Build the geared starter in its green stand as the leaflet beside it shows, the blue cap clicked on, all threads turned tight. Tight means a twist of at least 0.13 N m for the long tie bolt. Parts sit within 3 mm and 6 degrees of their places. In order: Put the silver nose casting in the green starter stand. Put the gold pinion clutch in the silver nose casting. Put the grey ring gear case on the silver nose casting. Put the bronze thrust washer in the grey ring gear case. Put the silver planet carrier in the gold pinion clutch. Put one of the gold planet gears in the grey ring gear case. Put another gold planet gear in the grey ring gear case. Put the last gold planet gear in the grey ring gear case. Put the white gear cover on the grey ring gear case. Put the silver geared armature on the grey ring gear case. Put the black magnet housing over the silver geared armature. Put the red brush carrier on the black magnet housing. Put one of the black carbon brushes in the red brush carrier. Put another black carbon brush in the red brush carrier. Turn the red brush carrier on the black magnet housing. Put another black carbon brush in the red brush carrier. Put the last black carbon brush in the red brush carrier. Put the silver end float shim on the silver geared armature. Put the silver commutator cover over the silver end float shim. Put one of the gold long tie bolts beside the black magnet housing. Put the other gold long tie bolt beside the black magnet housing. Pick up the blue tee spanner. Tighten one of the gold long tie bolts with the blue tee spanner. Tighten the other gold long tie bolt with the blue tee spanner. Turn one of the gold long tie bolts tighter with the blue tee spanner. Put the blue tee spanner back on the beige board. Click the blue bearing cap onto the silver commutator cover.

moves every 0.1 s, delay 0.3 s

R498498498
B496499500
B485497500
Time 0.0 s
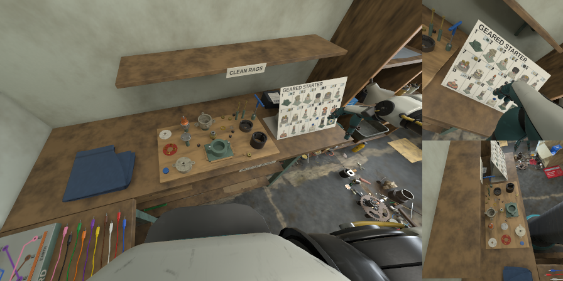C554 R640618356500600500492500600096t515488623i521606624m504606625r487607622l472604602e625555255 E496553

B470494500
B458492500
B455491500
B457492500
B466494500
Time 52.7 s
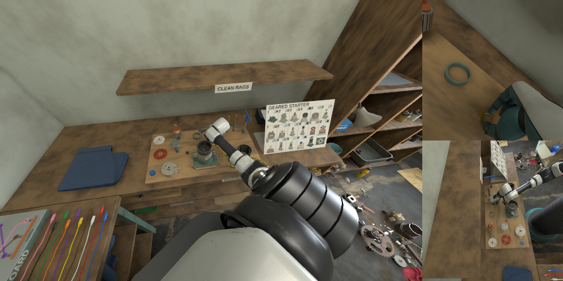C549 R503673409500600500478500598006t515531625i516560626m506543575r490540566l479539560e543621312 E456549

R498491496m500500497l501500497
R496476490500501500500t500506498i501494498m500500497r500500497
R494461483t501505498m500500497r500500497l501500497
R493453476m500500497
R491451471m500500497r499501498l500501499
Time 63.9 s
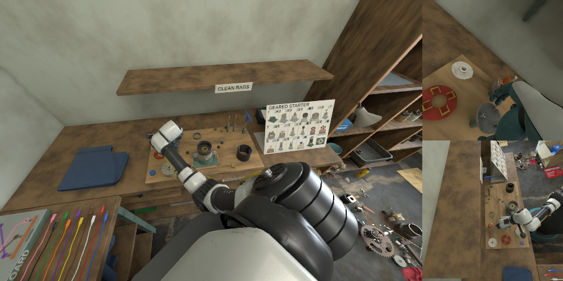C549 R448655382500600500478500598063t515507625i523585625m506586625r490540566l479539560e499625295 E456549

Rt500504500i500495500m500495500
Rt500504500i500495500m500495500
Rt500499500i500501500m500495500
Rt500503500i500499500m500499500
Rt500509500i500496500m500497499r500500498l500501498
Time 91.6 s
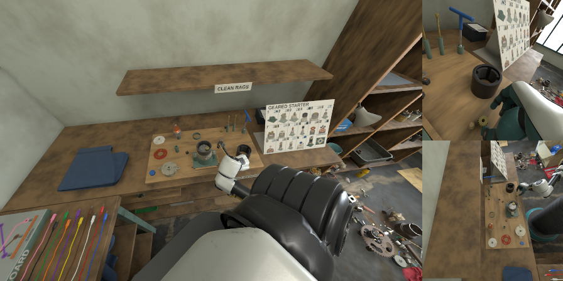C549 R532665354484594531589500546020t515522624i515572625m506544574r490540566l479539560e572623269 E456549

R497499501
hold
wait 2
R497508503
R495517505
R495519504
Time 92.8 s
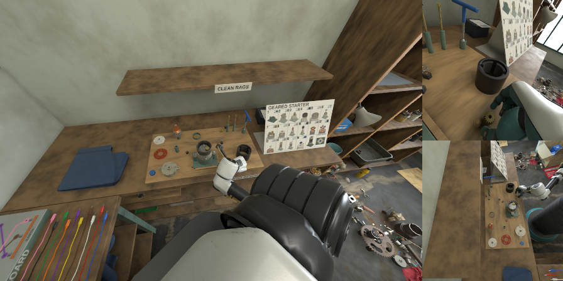C549 R531672356484594531589500546020t515522624i515572625m506544574r490540566l479539560e568626268 E456549

Rt500505500i500496500
hold
Rt500505500i500496500
Rt500504500i500496500
Rt500504500i500496500
Rt500504500i500496500
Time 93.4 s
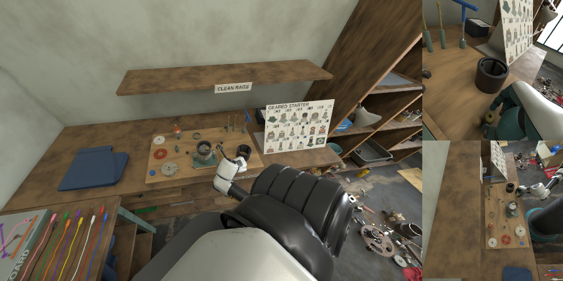C549 R531673356484594531589500546014t515527624i515568625m506544574r490540566l479539560e568626267 E456549

Rt500504500i500495500
Rt500499500i500499500
Rt500504499i501496499m500500499l500500499
Rt500507498i501493498m500500497r500500497l500500497
R499496500
R499480500t501508498i501493498m500500497r500500497l501500497
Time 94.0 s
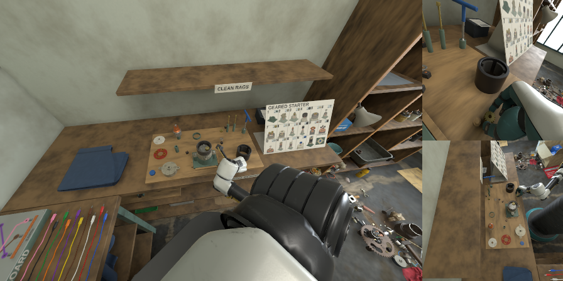C549 R531672356484594531589500546009t515530625i515565626m506544574r490540566l479539560e568626268 E456549

R499462500m500500497r500500497l501501497
R498451501m500500497
R498450500499499500500m500500497r500500497l500501498
R497450500
R494452501500496500500m500500497r500501498l500501498
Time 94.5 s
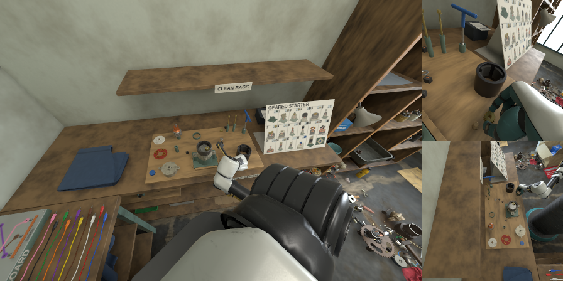C549 R531665356484594531589500546007t515531624i515564625m507544570r490540562l479539556e570624270 E456549

R480461504500485499500
R466473507500472499500
R455485510500463500500m500501499r500501499
R451493511500460500500
R450497511500459500500
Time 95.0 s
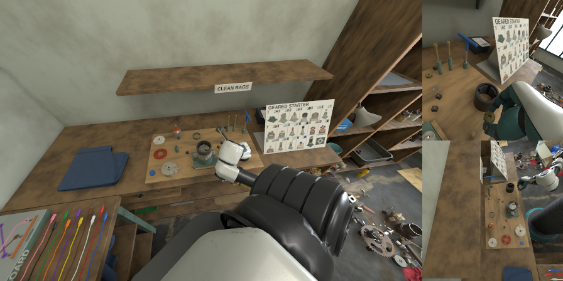C549 R528642356481594529584500554007t515531624i515564625m507544566r490540558l479541553e579616284 E456549

R451498511500458501500
R455498511500458501500
R459498511500458501500
R464498512500459501500
R468498512500459501500
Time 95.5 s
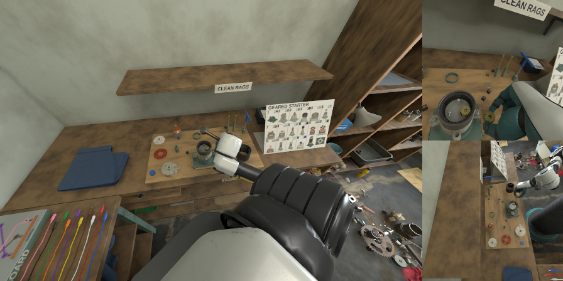C549 R505638361468594511532500595008t515531624i515564625m507545565r490541558l479541552e580613292 E456549

R476498511500462501500
R482498510501464501500
R488498510500466500500
R492498510500467500500
R495497509500467501500
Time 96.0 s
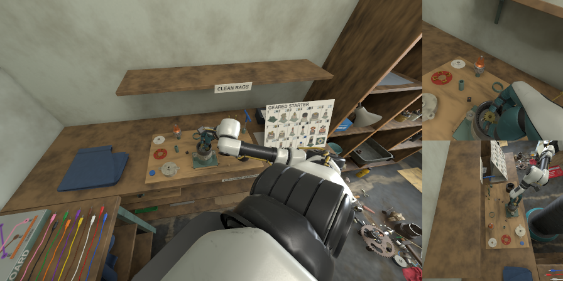C549 R489638365468594487463501593008t515531624i515564625m507545565r490541558l479541552e585595310 E456549

R499498509500467501500
R501497508500466501500
R503498508500463500500
R504499508500460500500
R504505507500461500500
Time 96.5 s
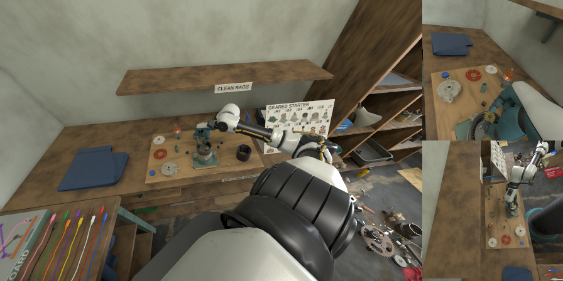C549 R486637369480594472418500558008t515531624i515564625m507545565r490541558l479541552e579592319 E456549

R504511506500463500500
R503512503500472500500t502507498r500501500
hold
R501500499501496499500
hold
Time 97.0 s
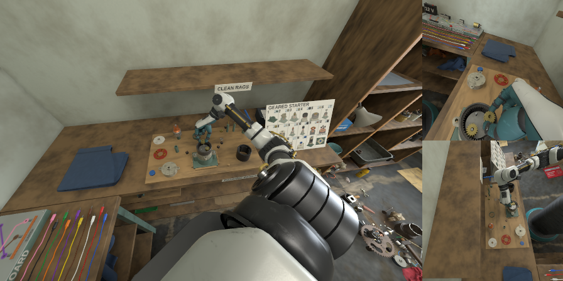C549 R490640373501594465400500497008t515531624i515564625m507545565r490541558l479541552e555604326 E456549

hold
hold
hold
R501498498
hold
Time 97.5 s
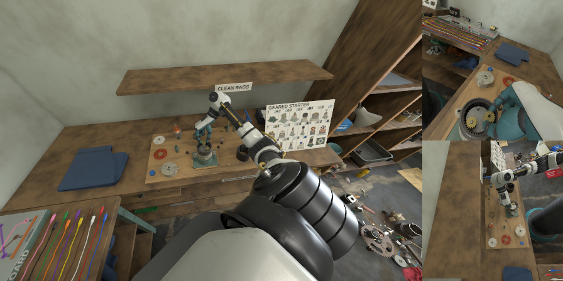C549 R490641373505594466401500484008t516531624i515564625m507545565r490542558l479541552e549605327 E456549

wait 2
R499499498
R498500499
R498502499
R499504499
R500506498
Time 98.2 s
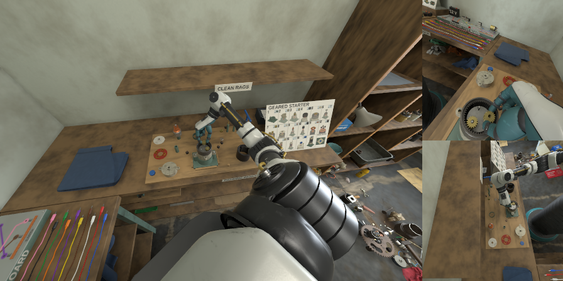C549 R490641373505594466401500484008t516531624i515564625m507545565r490542558l479541552e549605327 E456549

R500505498
hold
R500500499
hold
hold
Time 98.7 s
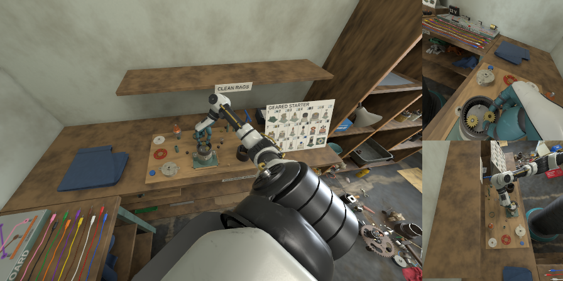C549 R490644373505594466401500484008t516531624i515564625m507545565r490542558l479541552e548606327 E456549

hold
Rt500504499i500497499
Rt499500500i500499500
R499494498t500498500i500502500
R499487498
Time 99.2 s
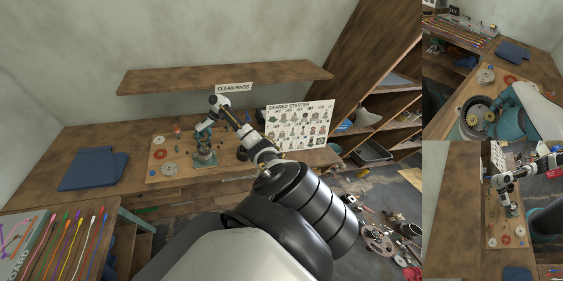C549 R490645373505594466401500484008t516531624i515564625m507545565r490542558l479541552e548606326 E456549

R500481499
R500479499t500499500i500499500m500500502r500499502l500499501
R500484499i500499500m500501503r500498503l500498503
R500491498m500499506r500497504l500499505
Rt499499500i499500500m499500504r500498503
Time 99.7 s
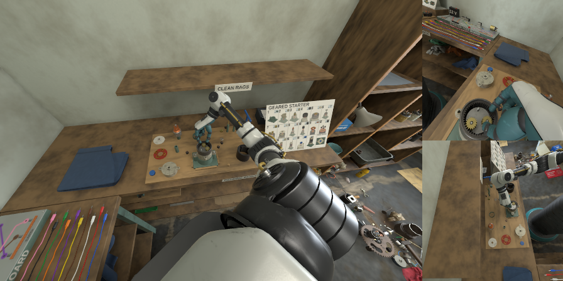C549 R490640373505594466401500484011t516530624i515566625m507545565r490542558l479541552e549605327 E456549

Rr500500502l500500504
R500498499m500500502r500500502l500500502
R500499501501503500500t500494500i500506500m500500502r500500502
R504502510506514499500m500500502r500500502l501500501
R508506521511526497500t500495500m500500502
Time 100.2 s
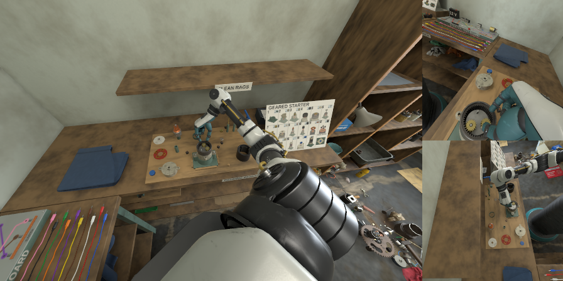C549 R490637373505594466401500484012t515528624i515565625m506545570r490539563l478539558e550603328 E456549

R512509529514534495500r500501501
R513511531515536495500r500501501
R514513533515536495500m500499501
R516515536514536494500
R517518538513535493500
